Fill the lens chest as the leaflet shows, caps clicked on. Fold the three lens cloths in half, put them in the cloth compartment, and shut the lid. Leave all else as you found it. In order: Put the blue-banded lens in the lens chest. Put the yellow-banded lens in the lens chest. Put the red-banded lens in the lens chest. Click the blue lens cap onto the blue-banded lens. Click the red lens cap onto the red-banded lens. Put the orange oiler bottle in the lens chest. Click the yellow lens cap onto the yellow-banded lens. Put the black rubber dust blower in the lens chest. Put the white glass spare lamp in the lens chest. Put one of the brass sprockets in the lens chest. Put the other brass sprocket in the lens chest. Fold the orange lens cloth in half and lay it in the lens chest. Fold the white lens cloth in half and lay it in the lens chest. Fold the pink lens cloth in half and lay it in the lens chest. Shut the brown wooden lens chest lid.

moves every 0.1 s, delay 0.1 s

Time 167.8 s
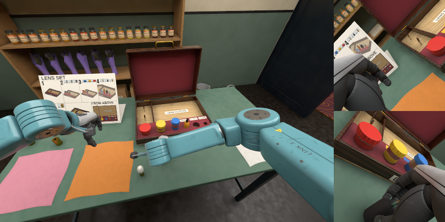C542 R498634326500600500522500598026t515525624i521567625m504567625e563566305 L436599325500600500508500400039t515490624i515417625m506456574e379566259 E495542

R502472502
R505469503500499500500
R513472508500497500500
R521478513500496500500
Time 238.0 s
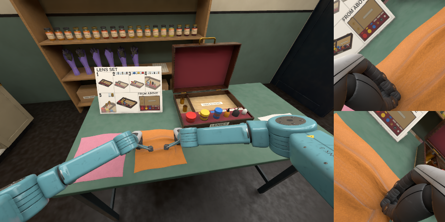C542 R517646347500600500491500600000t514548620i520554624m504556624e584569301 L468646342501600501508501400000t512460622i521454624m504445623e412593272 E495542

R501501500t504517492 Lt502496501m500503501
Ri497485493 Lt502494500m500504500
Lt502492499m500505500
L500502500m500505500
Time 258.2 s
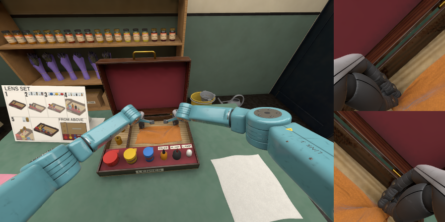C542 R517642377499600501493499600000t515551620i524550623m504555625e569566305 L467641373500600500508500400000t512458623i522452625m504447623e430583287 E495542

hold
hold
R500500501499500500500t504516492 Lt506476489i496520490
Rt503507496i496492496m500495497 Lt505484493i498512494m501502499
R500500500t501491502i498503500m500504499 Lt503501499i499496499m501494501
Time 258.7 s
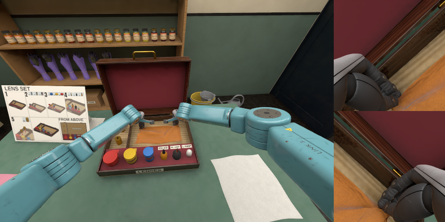C542 R517642377499600500493500600000t515551620i524550623m504555625e569566305 L467642373500600500508500400000t512458623i522452625m504447623e430583287 E495542

Rt501479504i498513502m500510500 Lt502512502i498484501m500488502
Rt502478504i499513501 Lt502515502i496483500m500489501
Rt501485503i499510501m500507501 Lt503515502i498485500
Lt501506501i499494500
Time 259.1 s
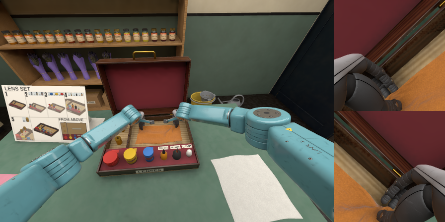C542 R517642377499600500493500600020t515530624i521564625m504565625e569566305 L467642373500600500508500400021t515471624i522436625m504435625e430583287 E495542

Lt500501500
Li500501500
Li500501500
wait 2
R500499500 L500499500
R500497500 L500497500500501500500
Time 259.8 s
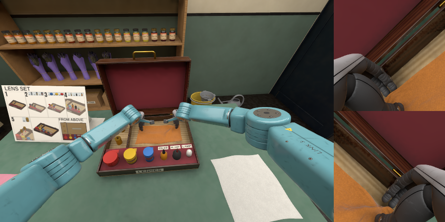C542 R517642377499600500493500600022t515528625i521565625m504566625e569566305 L467641373500600500508500400023t515472624i521435625m504434625e430583287 E495542

R500494500 L500494500
R500492500500500499500 L500492499e495495502
R500489499 L501489498
R500487497 L501487498
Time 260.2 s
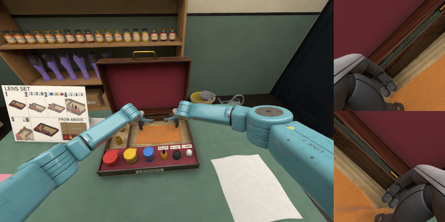C542 R517639377500600500493500600022t515528625i521565625m504566625e569565306 L467639373500600500507500400023t515472624i521435625m504434625e429582287 E495542

R501486496 L501486497499500500500
R500486496 L500486496
R500488497 L500488496
R500491497 L500491496
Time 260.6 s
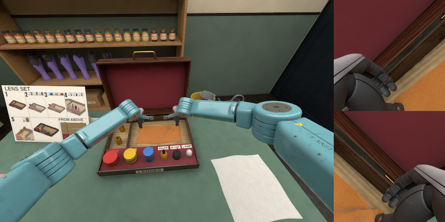C542 R517633375500600500493500600022t515528625i521565625m504566625e572561306 L467633371500600500507500400023t515472624i521435625m504434625e426580288 E495542

R500493498 L501494498
R500496498 L500497499
L500498499
R500500500
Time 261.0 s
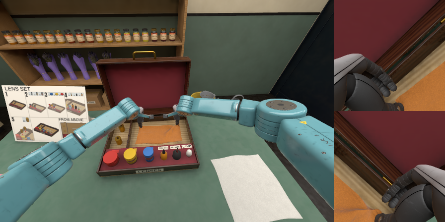C542 R517631374500600500493500600022t515528625i521565625m504566625e574560306 L467631370500600500507500400023t515472624i521435625m504434625e425580287 E495542

hold
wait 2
R500498499t500495500i500506500m500505500 L501498499t500506500i500493500m500494500
R500495497t500489500i500511500m500511500 L501495498t500512500i500488500m500488500
R501490494t500489500i500511500m500511500 L500490495
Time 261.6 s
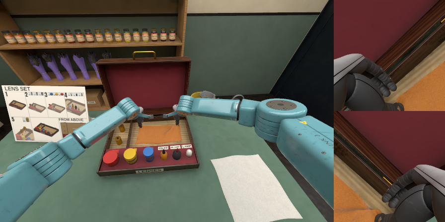C542 R517631374500600500493500600024t515527625i521566625m504567625e574560306 L467631370500600500507500400025t515473624i521433625m504433625e425580287 E495542

R501486492 L500485492
R501480488 L501481488
R501477485 L501478484
R501477480 L501477480
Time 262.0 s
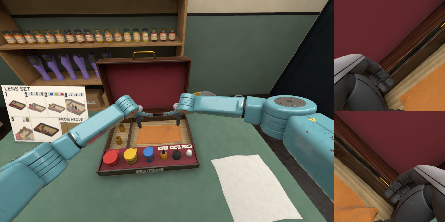C542 R517625371500600501493499600045t515517625i521577625m504577625e578556306 L468625367500600500507500400046t515484624i521423625m504422625e421579287 E495542

R501479475499500500500 L500479476
R500483471 L499483471500500500500e481499493
R499486469499499500500 L499486468
R499489469 L499489468
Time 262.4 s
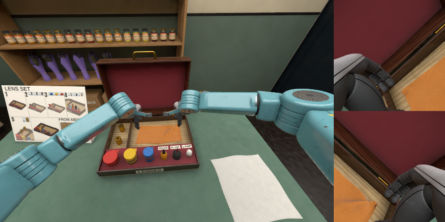C542 R517616361500600500493500600046t515516625i521577625m504578625e585552305 L468616357500600500507500400047t515484624i521423625m504422625e414579284 E495542

R499490471 L499492471
R499493475 L499494476499499500500
R499495481 L499495481
R499497487 L500497487
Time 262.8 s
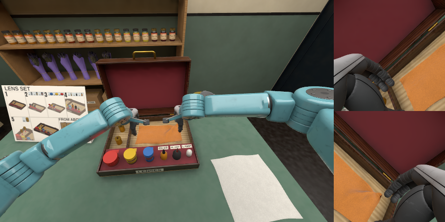C542 R517611348500600500492500600046t515516625i521577625m504578625e589549304 L467612344500600500508500400047t515484624i521423625m504422625e408580280 E495542

R500498493 L500498492
R500499497
hold
L500500500
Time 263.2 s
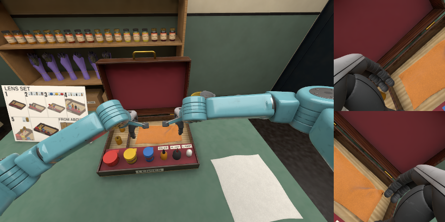C542 R517611345500600500492500600046t515516625i521577625m504578625e590549304 L467611341500600500508500400047t515484624i521423625m504422625e408581279 E495542

hold
hold
B499498500
B496493500
B491485501
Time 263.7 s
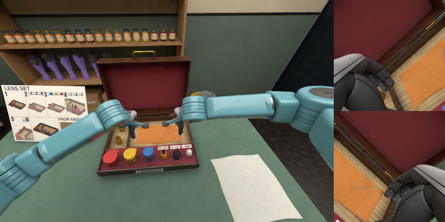C542 R517611345500600499492501600046t515516625i521577625m504578625e590549304 L467611341500600500508500400047t515484624i521423625m504422625e408581279 E495542

R502500499 B487477501
B483469501
B479462501
B476457502
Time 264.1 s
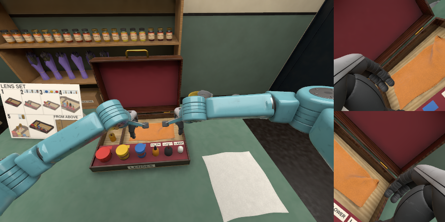C542 R517611345500600500492501600046t515516625i521577625m504578625e588549305 L467611341500600500508500400047t515484624i521423625m504422625e406581280 E495542

B473452502
B471447503
B469444503
B468442502
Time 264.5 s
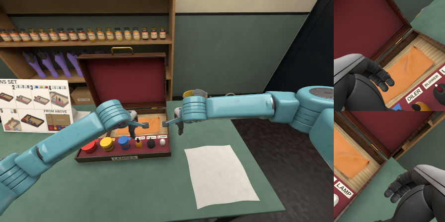C542 R517611345500600500492500600046t515516625i521577625m504578625e587549305 L467611341500600500508500400047t515484624i521423625m504422625e405581281 E495542

B467441502
B467441503
B467442503
B469444502
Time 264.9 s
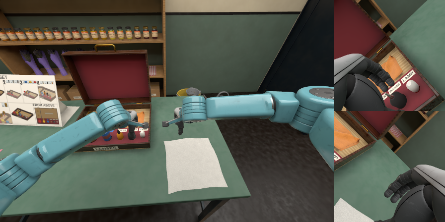C542 R517611345500600500492500600046t515516625i521577625m504578625e590549304 L467611341500600500508500400047t515484624i521423625m504422625e407581279 E495542

B471447502
B473451502
B475456502
B479462502
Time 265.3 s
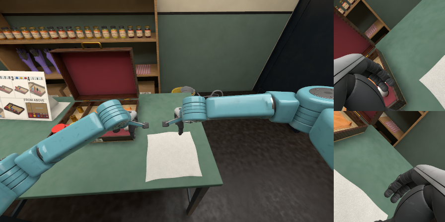C542 R517611345500600500492500600046t515516625i521577625m504578625e589549304 L467611341500600500508500400047t515484624i521423625m504422625e407581280 E495542

B483469501
B487476501
B491483501
B495491500
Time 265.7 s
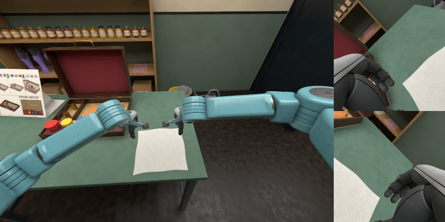C542 R517611345500600500492500600046t515516625i521577625m504578625e588549304 L467611341500600500508500400047t515484624i521423625m504422625e406581280 E495542

hold
hold
hold
L500500500
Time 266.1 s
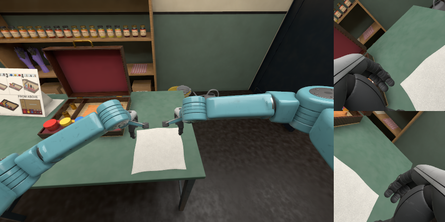C542 R517611345500600500492500600046t515516625i521577625m504578625e590549304 L467611341500600500508500400047t515484624i521423625m504422625e408581279 E495542

hold
hold
hold
R500502500 L500502500
R500505500 L500505500
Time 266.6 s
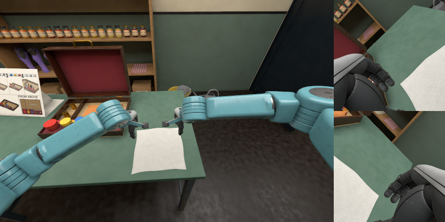C542 R517611345500600500492500600046t515516625i521577625m504578625e590549304 L467611341500600500508500400047t515484624i521423625m504422625e408581279 E495542

R500510500 L500510500
R500515500 L500514500
R500520500 L500520500
R500524500 L500525500
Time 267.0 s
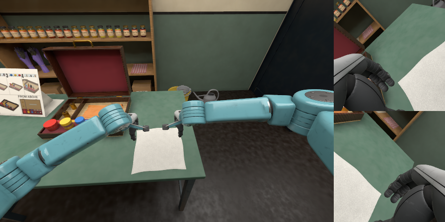C542 R517616345500600500492500600046t515516625i521577625m504578625e589551304 L467616341500600500508500400047t515484624i521423625m504422625e408582278 E495542

R500528500 L501528500
R500530500 L501530500
R500532500 L500531500
R500531500 L500531500
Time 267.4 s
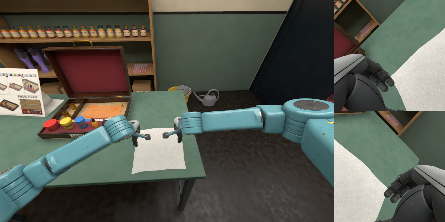C542 R517627345500600499492501600046t515516625i521577625m504578625e588557303 L467628341500600500508500400047t515484624i521423625m504422625e408587275 E495542

R501529500 L500529500
R501526500 L501527500e502506495
R500522500499501500500 L501522500
R500518500 L500517500501500500500
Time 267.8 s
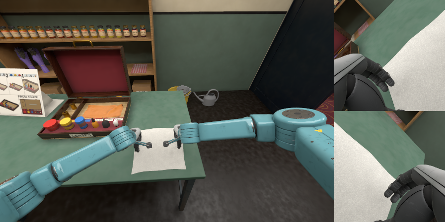C542 R517640345500600499492501600046t515516625i521577625m504578625e585565302 L467640341500600500508500400047t515484624i521423625m504422625e410591272 E495542

R500512500 L500512500
R500507500 L500507500
hold
R500501500
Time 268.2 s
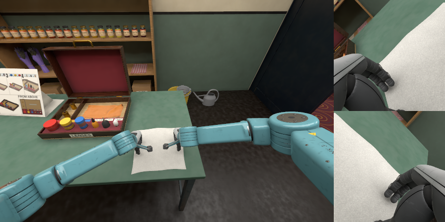C542 R517644345500600498493502600046t515516625i521577625m504578625e584567302 L467644341500600500508500400047t515484624i521423625m504422625e411592271 E495542

R500500500
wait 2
R500501500 L500501500
R500503500 L500503500
R500504500 L500504500
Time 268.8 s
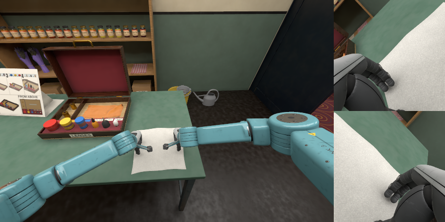C542 R517644345500600499493501600046t515516625i521577625m504578625e584567302 L467644341500600501508501400047t515484624i521423625m504422625e411592271 E495542

R500504500 L500504500
R500504500 L500505500
R500505500 L500506500
R500506499
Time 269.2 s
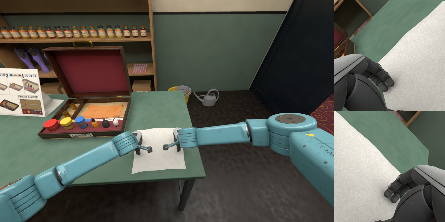C542 R517645345500600499493501600046t515516625i521577625m504577625e584568302 L467645341500600501508501400047t515484624i521423625m504423625e411593271 E495542

Lm500500501
Lt501499501
R500505499m501500501 L500505499
Li500500501
Rt501500500
R500505499i500501501 Lt501499500
hold
Li500500499
Rt501501500m500501501 Lt502498500
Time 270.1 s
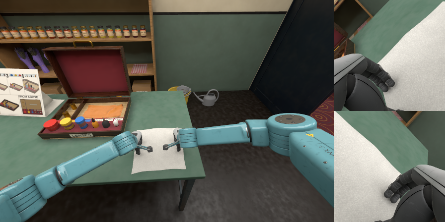C542 R517645345500600500493500600046t515516624i521577626m504577625e583568302 L467645341500600501508501400047t514484625i521423626m504423625e411593272 E495542

R500505499500499500500
hold
Ri500502500
Rt500503500i500496500m500497501 Lt501496500i500502501m500503500
Rt500505500i500493500m500495500 Lt501494500i500504501m500505500
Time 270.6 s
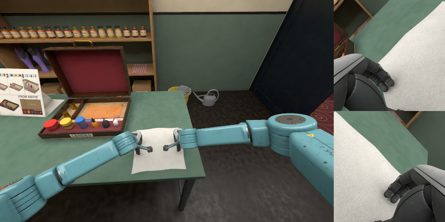C542 R517645345500600500492500600046t515516624i521577626m504577626e584568302 L467645341500600501508501400046t515484625i521423625m504423625e411593271 E495542

Rm500494500 Li500505500
Ri500492500m500494500 Lt501499500i500507500m500506500
Rt500501499i500491499m500494499 Li500507500m500506500
Ri500496499m500494500 Li500506500m500501500
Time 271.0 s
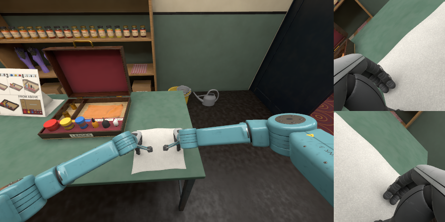C542 R517645346500600501492499600039t515518624i521572627m504572626e584568302 L467645342500600501508501400042t514485625i521430626m504426626e411593271 E495542

R501506497499500500500m500494500 Li500507500
Rm500495500 Li500507500
Rt500505500i500495499m500497499 Li500505500
Rt501516498i500489498m501493498 L499506498t501487498i500510497m500505499
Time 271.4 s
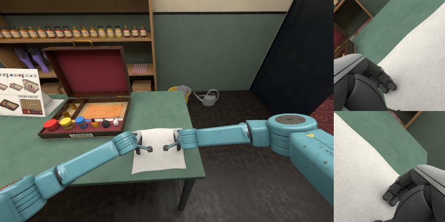C542 R517645346500600501492499600037t515517624i521569625m504570626e584568302 L467645342500600502508502400041t515485625i521433627m504426626e411593271 E495542

Rt502527494i500483495m501490496 Lt502475495i499517494m500509498
R501505499t503530492i499483494m501488496 Lt503467491i499523491m500512496
Rt503526492i499488496m500491498 Lt503470491m501510497
Rt502514495i499491497m500493499 Lt502482494i500510497m501508498
